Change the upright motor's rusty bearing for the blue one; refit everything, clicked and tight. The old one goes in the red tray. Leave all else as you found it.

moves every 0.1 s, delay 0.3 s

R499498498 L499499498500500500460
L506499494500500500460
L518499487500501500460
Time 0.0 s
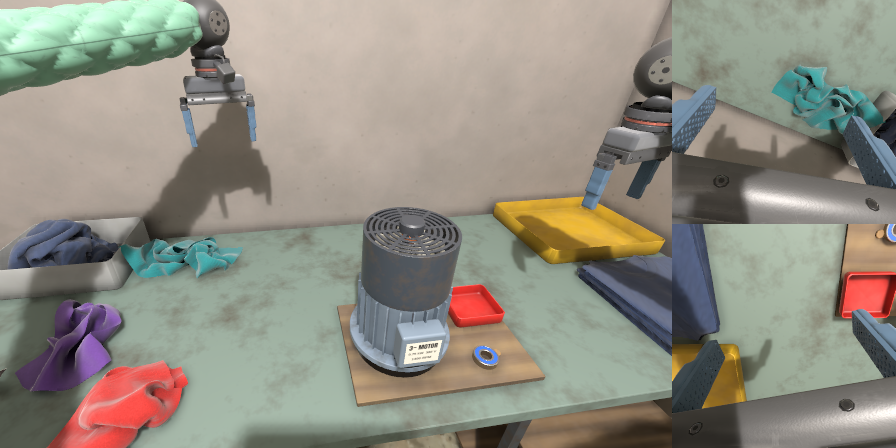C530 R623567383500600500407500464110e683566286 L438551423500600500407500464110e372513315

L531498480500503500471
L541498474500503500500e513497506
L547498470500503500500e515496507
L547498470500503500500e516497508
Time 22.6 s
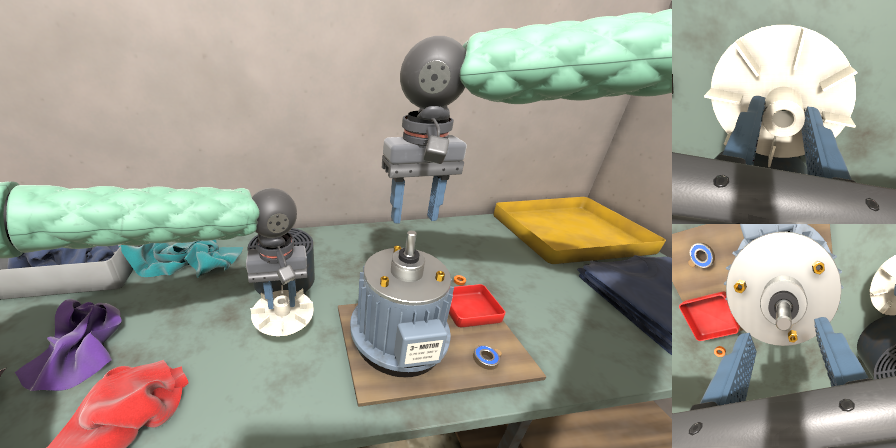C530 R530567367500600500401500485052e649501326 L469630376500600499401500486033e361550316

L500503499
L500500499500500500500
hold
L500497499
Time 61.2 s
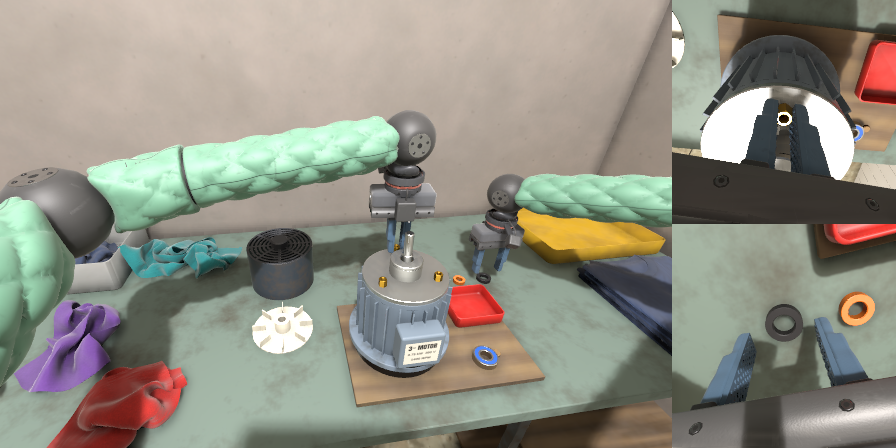C530 R595634418500600500401500485052e667543319 L527592381500600500597500522012e408549337

L500498498500444500500
L500498498500444500500e506496501
L500498498500444500500
L500498498500445500500
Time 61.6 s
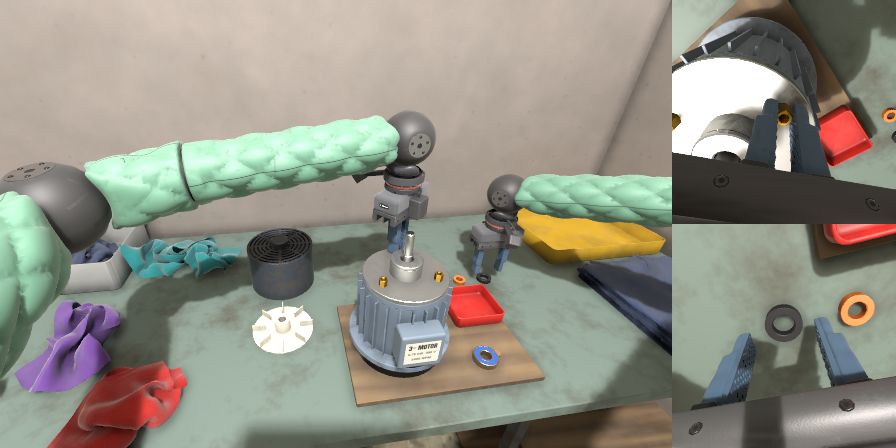C530 R595634418500600500401500485052e667543319 L527592381500600500549500587012e409546337

L500498499500445500500e506498501
L500498499500445500500
L500498499500444500500e507495501
L500498499500444500500
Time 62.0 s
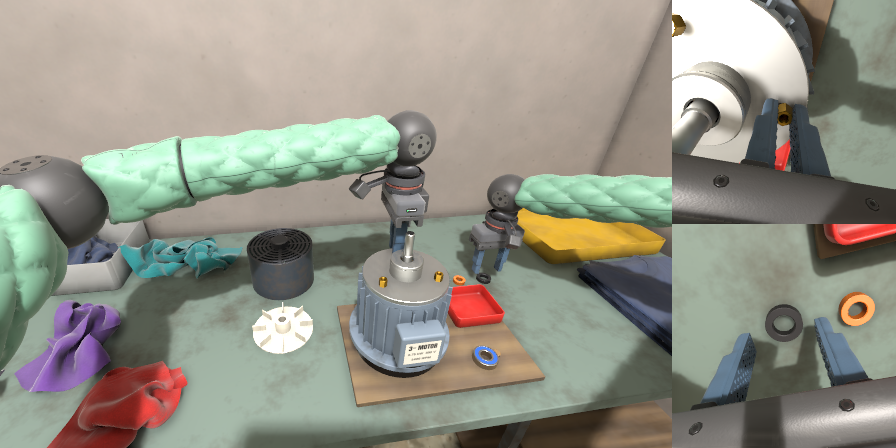C530 R595634418500600500401500485052e667544319 L527592381500600500470500595012e409544337

L500498499500445500500
L500498499500443500500e507496501
L500498499500444500500
L500498499500444500500e505494500
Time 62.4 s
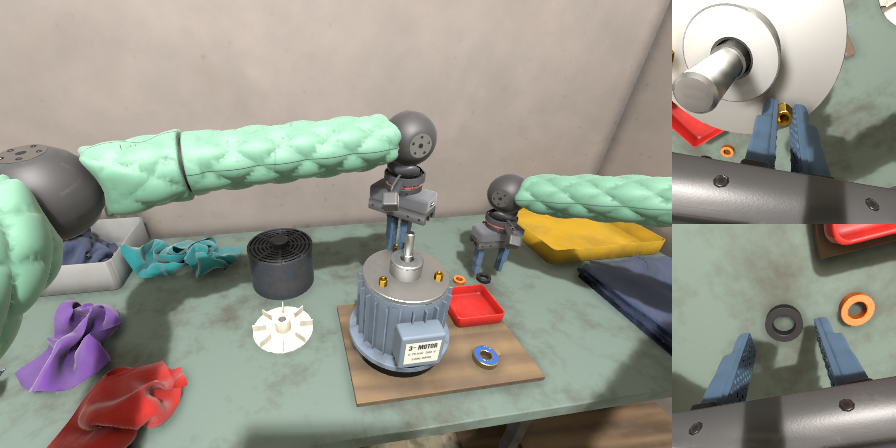C530 R595634418500600500401500485052e667543319 L527592381500600500410500543012e409541337

L499498499501444500500
L499498499501444500500
L499498499500444500500e506493500
L499498499500444500500
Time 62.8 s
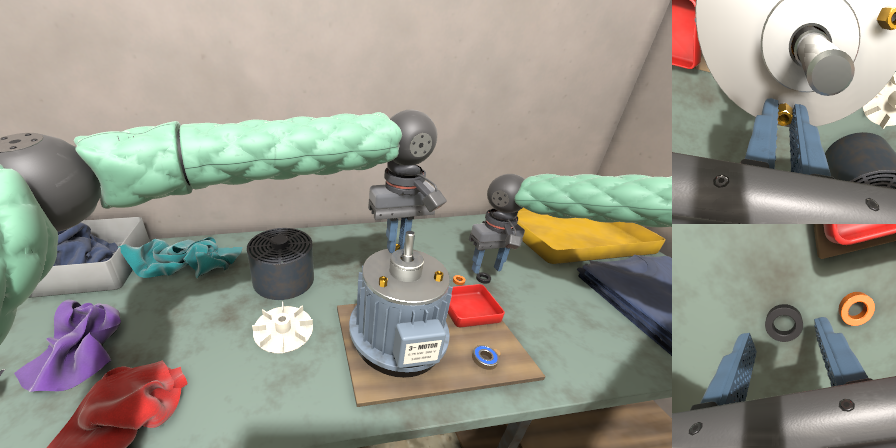C530 R595634418500600500401500485052e667543319 L527592381500600500407500462012e409537336

L499498499501448500500
L499498499501455500510
L499498499500472500509
L499498499500489500500
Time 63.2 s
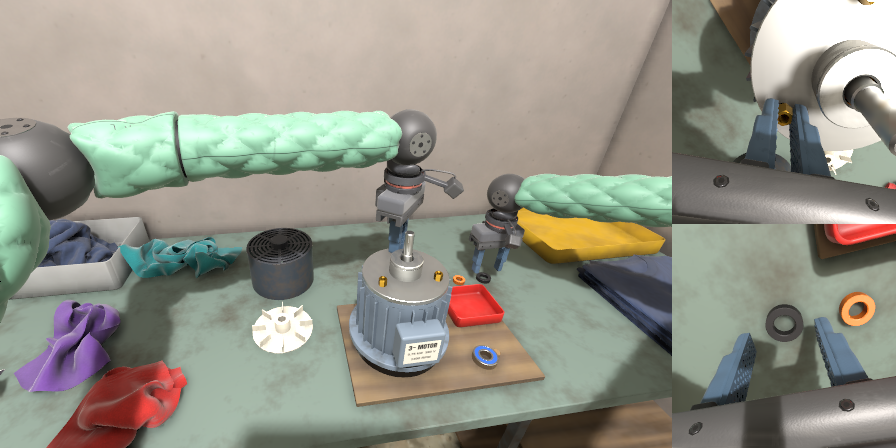C530 R595634418500600500401500485052e667543319 L527592381500600500462500407012e409533335

Le508500502
hold
hold
hold
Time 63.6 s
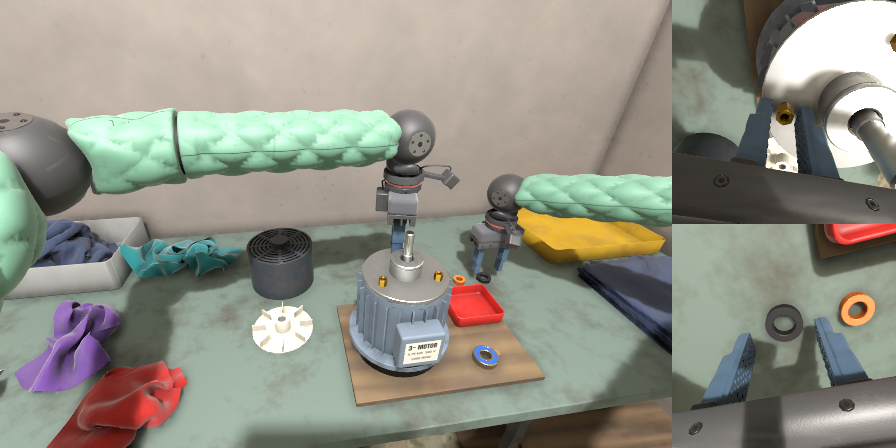C530 R595634418500600500401500485052e667543319 L527592382500600500487500401021e409532335

hold
L499498498500523500500
L499498498500546500500
L499499498500556500500e505515504
L500499499500557500500
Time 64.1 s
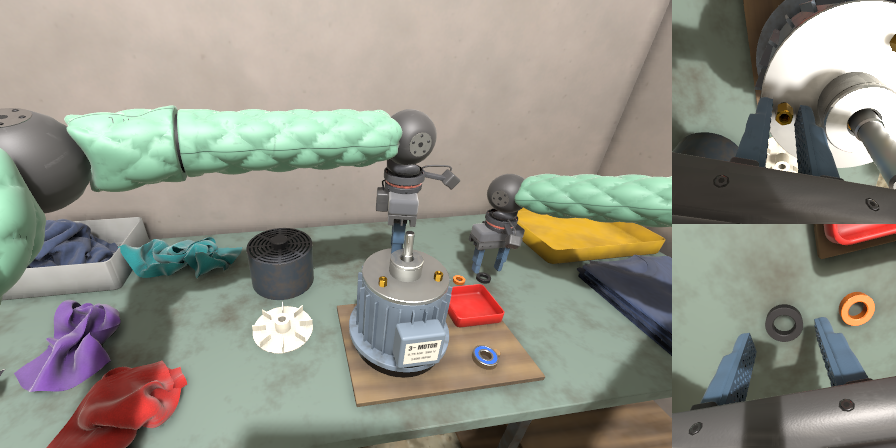C530 R595634418500600500401500485052e667543319 L527592381500600500484500401021e409532335

L500498499501556500500
L500499498500556500500e505513503
L499498498500556500500
L499498499500556500500
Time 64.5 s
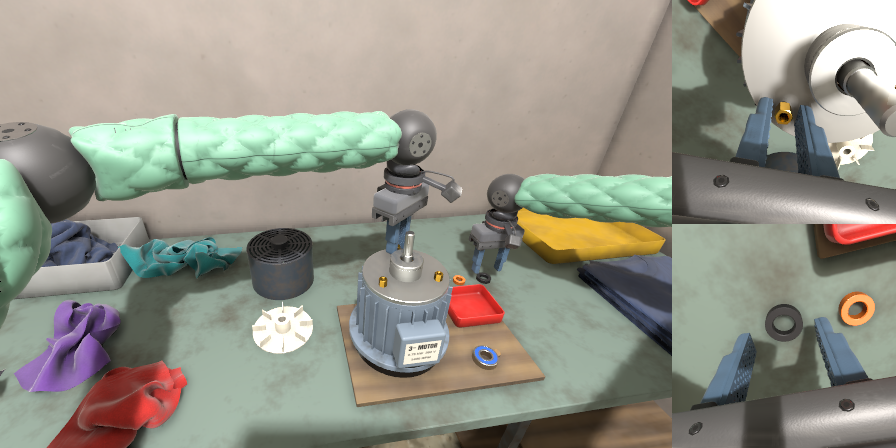C530 R595634418500600500401500485052e667543319 L527592381500600500417500444021e409537336

L499499499500556500500e506512503
L499499498500556500500
L500498498500556500500
L500498499500556500500e507511503
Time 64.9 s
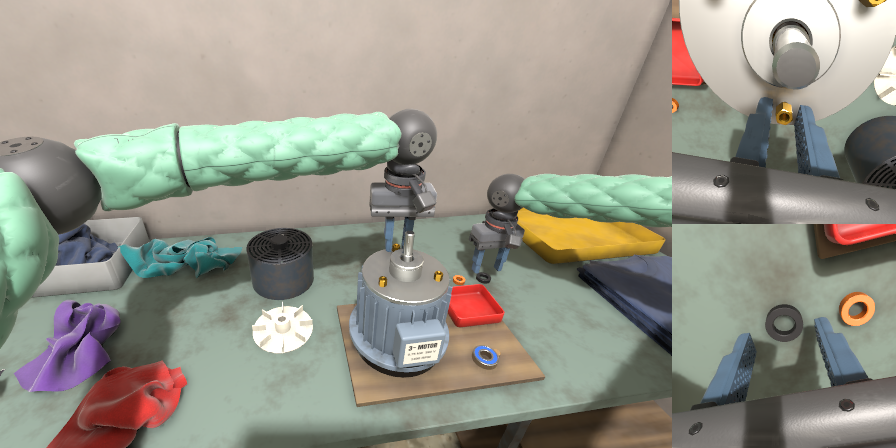C530 R595634418500600500401500485052e667543319 L527592381500600500402500522021e408540336

L499499499500556500500
L499499498500557500500e505509502
L499499498500556500500
L500497499500556500500e507506502
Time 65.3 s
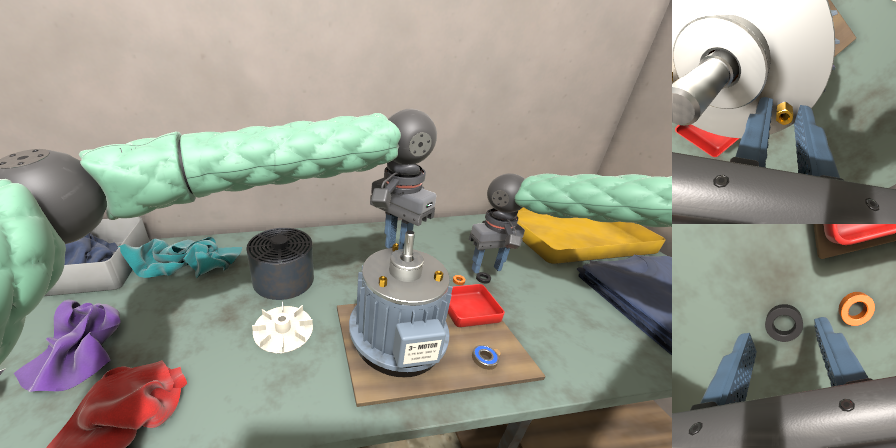C530 R595634418500600500401500485052e667543319 L527592382500600500450500587021e408544337

L500498499500557500500
L499498498501555500500
L499499498500555500500e506507502
L499499499500555500500
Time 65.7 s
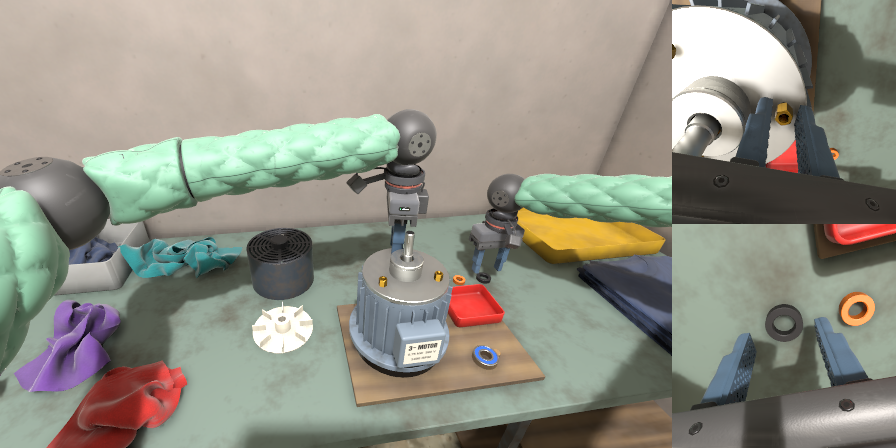C530 R595634418500600500401500485052e667543319 L527592381500600500530500595021e409545337

L500498499500556500500
L499499498500556500500e506509502
L499498498500555500500
L499498498500556500500e504506501
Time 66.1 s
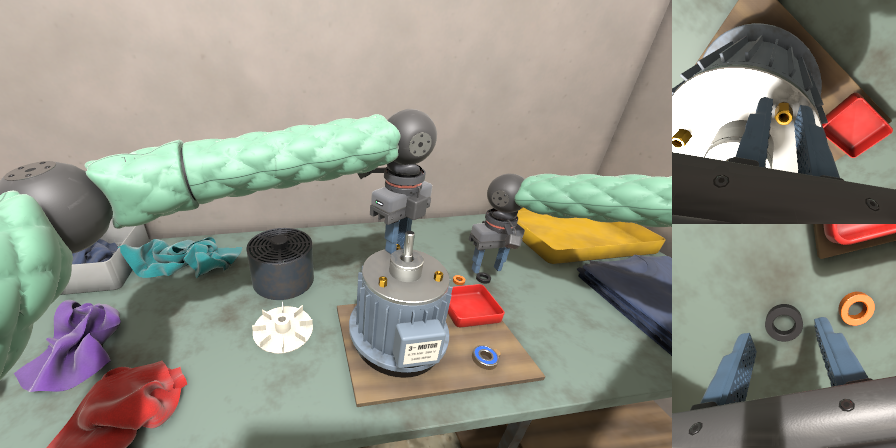C530 R595634418500600500401500485052e667543319 L527592381500600500590500543021e409548337

L500498499500550499500
L500498499500541500500
L499499499500524500500
hold
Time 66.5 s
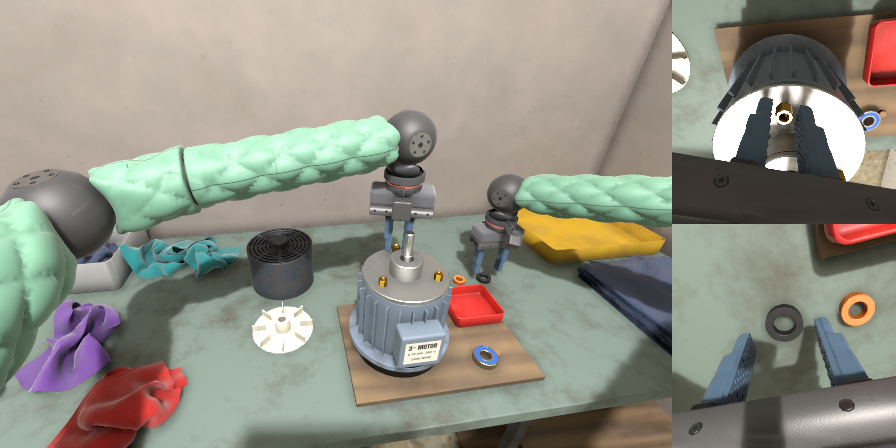C530 R595634418500600500401500485052e667544319 L527592381500600500593500464021e409550337

hold
L500498498501500500479
hold
hold
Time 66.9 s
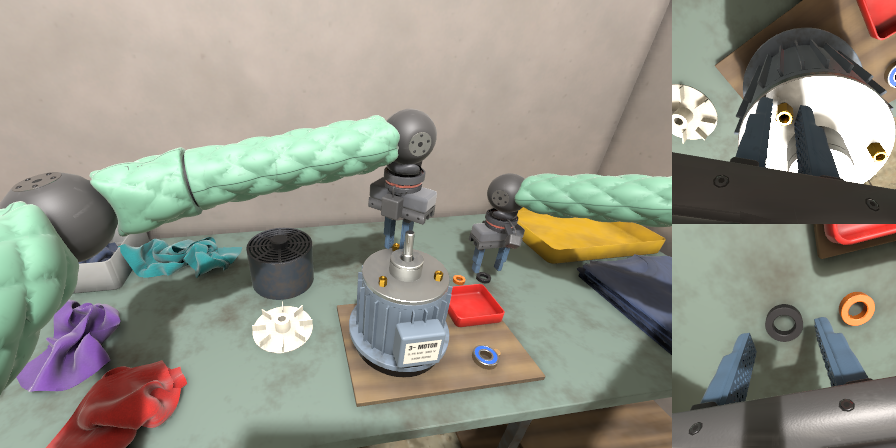C530 R595634418500600500401500485052e667543319 L527592381500600500579500439021e409550338

hold
hold
hold
L499498498500477500500e505499501
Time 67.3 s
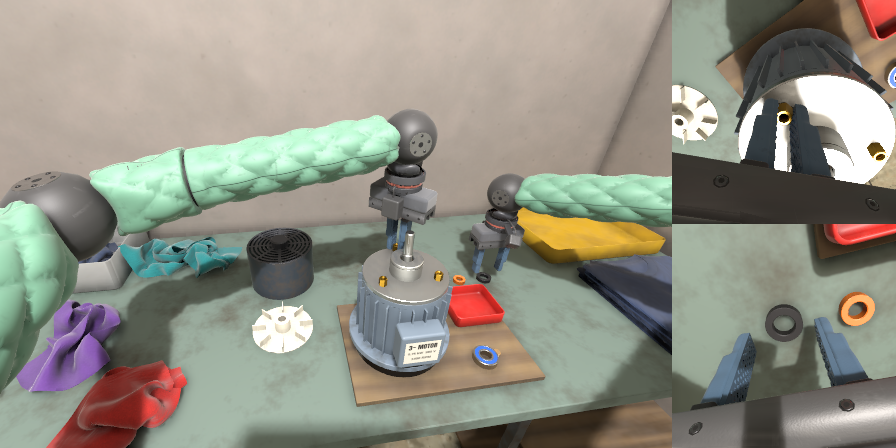C530 R595634418500600500401500485052e667543319 L527592381500600500579501438012e409550338

L499498498500454500500
L499498498500444500500e505499501
L499498498500443500500
L499498498500445500500e505499501
L500498498500445500500
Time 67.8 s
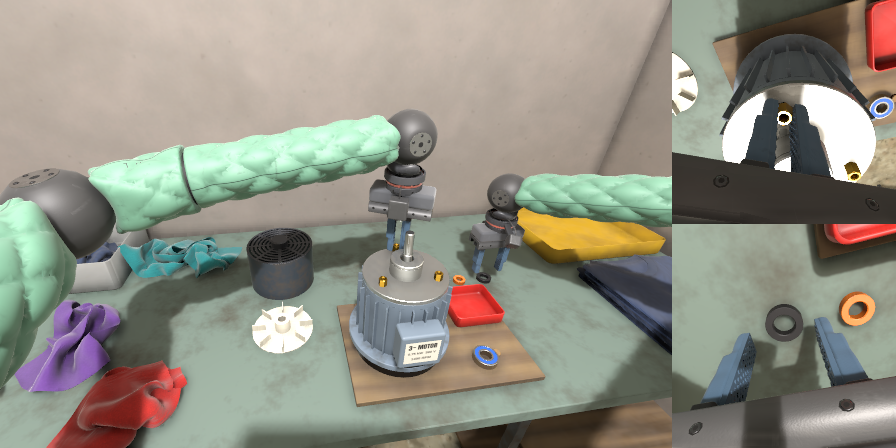C530 R595634418500600500401500485052e667543319 L527592381500600500599500488012e409549337

L500498498500445500500e506498501
L500498498500444500500
L500498498500444500500e506497501
L500498498500444500500
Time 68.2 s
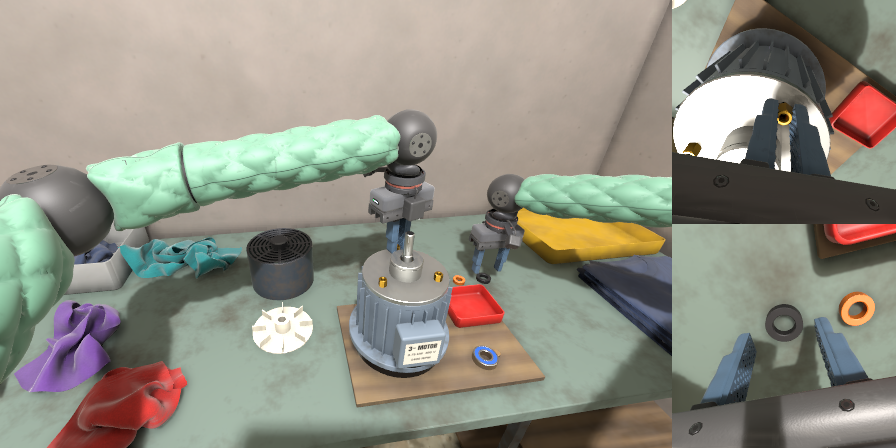C530 R595634418500600500401500485052e667543319 L527592381500600500577500564012e409547337

L499498499500444500500
L499498499501445500500e505498501
L500497499501444500500
L500497499500444500500e507495501
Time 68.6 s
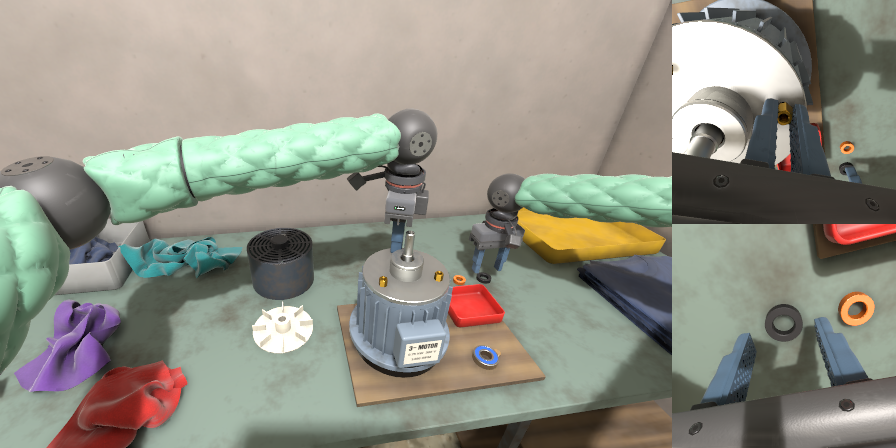C530 R595634418500600500401500485052e667544319 L527592381500600500505500600012e409545337

L500497499500445500500
L500497499501445500500
L499497499501444500500e506496501
L499497499500444500500
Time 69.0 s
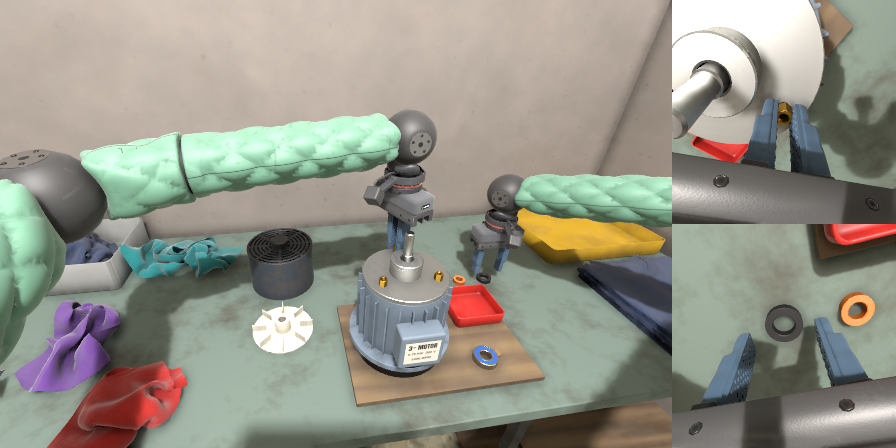C530 R595634418500600500401500485052e667543319 L527592381500600500438500578012e409543337

L499497499500444500500e505493500
L499497499501443500500
L499497499501444500500
L499497499500444500500e506492500
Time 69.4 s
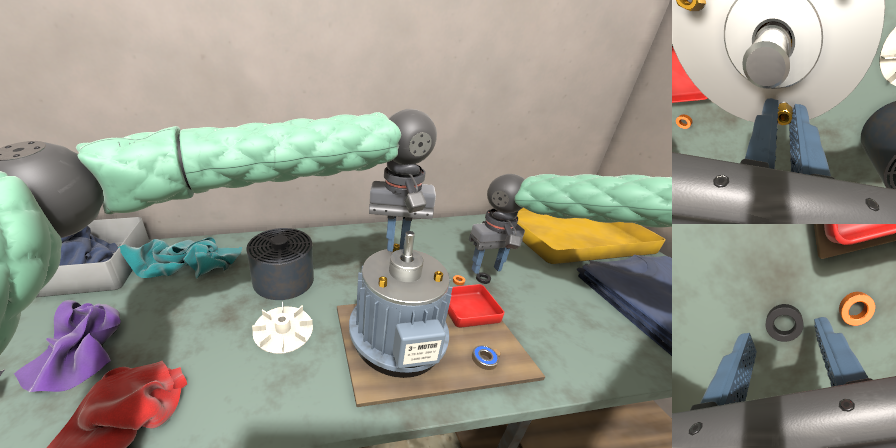C530 R595634418500600500401500485052e667543319 L527592381500600500400500497012e408539336

L499497499500445500500
L499497499501445500500
L499497499501447500500
L499497499500455500500e507493500
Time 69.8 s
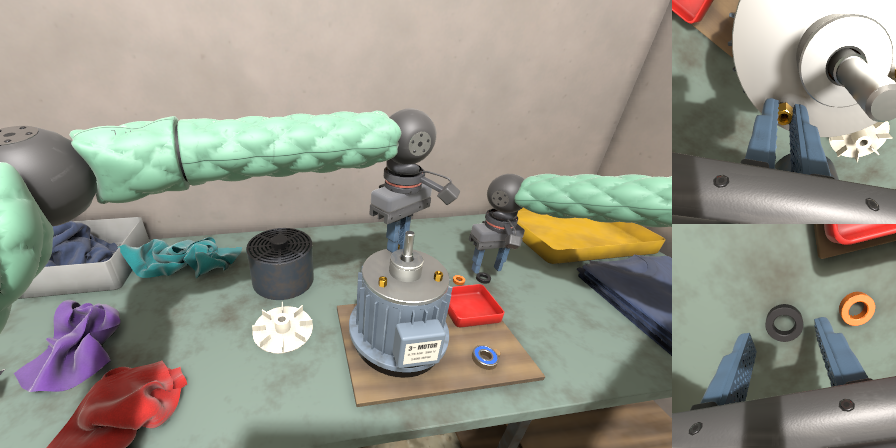C530 R595634418500600500401500485052e667543319 L527592381500600500433500426012e408535336

L499496499500472500500
L499496498500490501500
hold
hold
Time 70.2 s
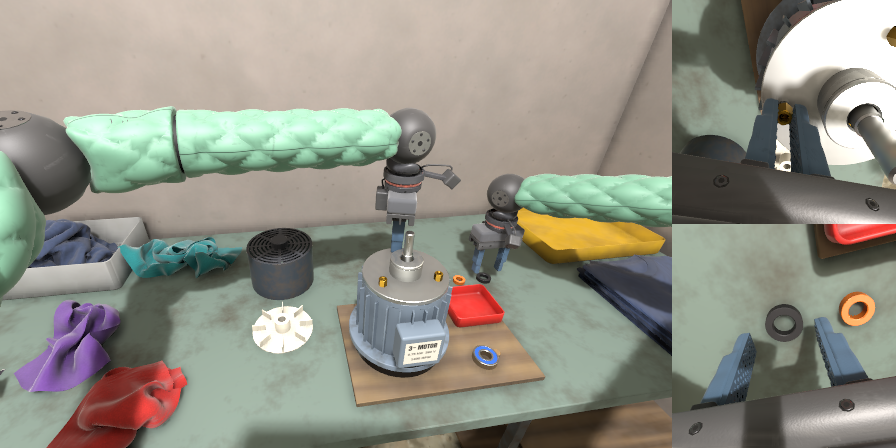C530 R595634418500600500401500485052e667543319 L527591381500600500490500401012e409531335

hold
R499484499 L500489499
R499470498 L500478498
R499456497500501500500 L499470497
